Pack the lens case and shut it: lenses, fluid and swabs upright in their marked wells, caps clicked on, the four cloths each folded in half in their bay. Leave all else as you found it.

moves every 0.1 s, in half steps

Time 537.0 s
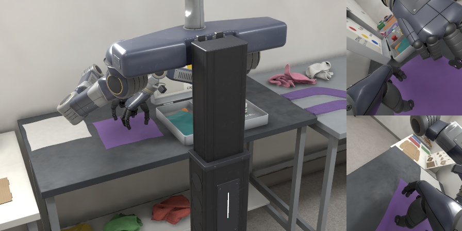C527 R456716657501600500407500462059t515510624i524584625m507584625r490540566l478539559e554683671 L440722689500600499407500463060t515491624i523416625m506416625r490460566l479461560e409672606

R476524511499502502500 L489500530502502501500
R479526509501502503500 L489504526
R483530508501502503500 L491510522
R489532506 L494518519
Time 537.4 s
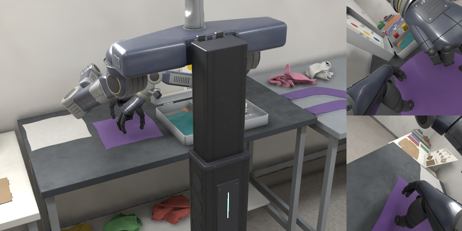C527 R451723660500600500407500463059t515510624i524584625m507584625r490540566l478539559e551684670 L437724695500600499407500464060t515491624i523416625m506416625r490460566l479461560e412669612

R493530506 L496524514500502500500
R496524505 L496524509
R499516502 L498518506
R501510498 L501508503
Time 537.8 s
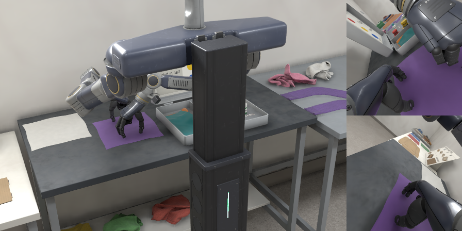C527 R450728661499600500407499464059t515510624i524584625m507584625r490540566l478539559e550685668 L436728697500600499406500465060t515491624i523416625m506416625r490460566l479461560e415669616

L503502499
hold
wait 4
R502498501
hold
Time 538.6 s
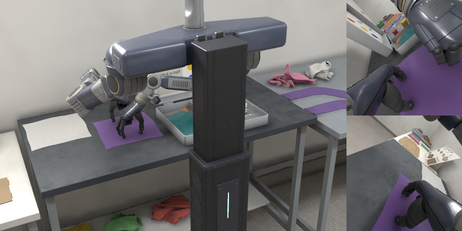C527 R450728661499600500407499463059t515510624i524584625m507584625r490540566l478539559e550686668 L436729698500600499407500464060t515491624i523416625m506416625r490460566l479461560e415669616

R503498499
hold
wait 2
R501502498 L501502498
R501506498 L501504498
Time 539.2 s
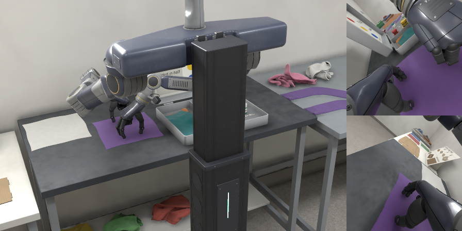C527 R450728661499600500407499464059t515510624i524584625m507584625r490540566l478539559e551686668 L436729698500600499407500465060t515491624i523416625m506416625r490460566l479461560e415669616

R501506498 L502504496
R503506499 L502506496
R503506499
R503506499 Lm500500501
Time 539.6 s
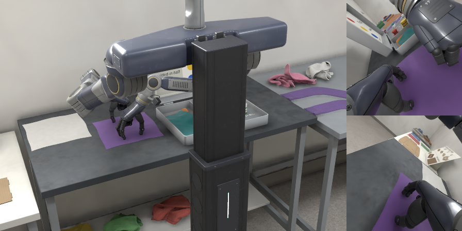C527 R450729661499600500407499464059t514510624i524584625m507584625r490540566l478539559e551686668 L436729697500600500407500464060t515491624i523416625m506416625r490460566l479461560e415669616

R500508500t501499500 L501506498
hold
R503506499m500501500
hold
Rm499501500
Rm499502500 Lm500499501
Rt501504500i500496500m499496500 Lt500495500i500504500m500504501
Rt501505500i500495500 Li500505500
